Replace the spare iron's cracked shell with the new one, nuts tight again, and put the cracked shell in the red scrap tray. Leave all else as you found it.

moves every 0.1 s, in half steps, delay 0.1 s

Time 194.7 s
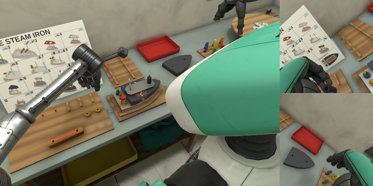C548 R581590413500600500453500588096t515488623i521606624m504606625r487607622l472604602e655592362 L453628366500600500546500411010t516467624i521440625m504443626r487448621l472446609e436579265

L407542457t500491497e487530439
L407542457t500490497i499505499m501505498e491530440
L406542459499500502500t500489497i499506498e495526447
L406542459t500488497e497526453
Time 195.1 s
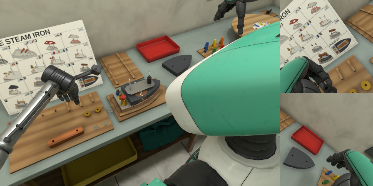C548 R581590413500600500453500588096t515488623i521606624m504606625r487607622l472604602e655592362 L436636359500600500546500411010t516467624i521440625m504443626r487448621l472446609e434585252

L410542460e499524460
L427546466e500520468
L449546476
L473546486
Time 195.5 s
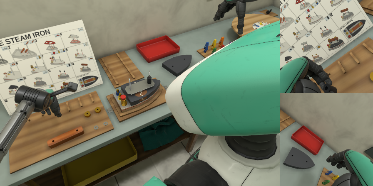C548 R581590413500600500453500588096t515488623i521606624m504606625r487607622l472604602e655591362 L421645352500600500546500411010t516467625i520440625m504443626r487448621l472446609e434589245

L489548494t500490497
L498546499t499492498i500505499
L500544500
L500530500
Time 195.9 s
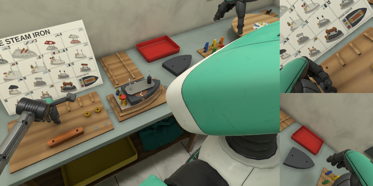C548 R581590413500600500453500588096t515488623i521606624m504606625r487607622l472604602e655591362 L419655351500600500546500411011t516467625i521440626m504443626r487448621l472446609e434592245

L500516500m500504498
L500508500
L500508500
L500506500
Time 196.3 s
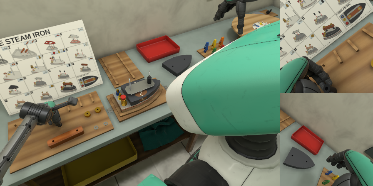C548 R581590413500600500453500588096t515488623i521606624m504606625r487607622l472604602e655591362 L419657352500600500546500411010t515467625i521441626m504443626r487448621l472446609e434593246

hold
Lt500489496
Lt501488496i500505498m500505498
Lt500491497i500504499m500504499
Lt500497500i500501500m500501500
Lt500501500i500499500m500499500r500499500l500499500
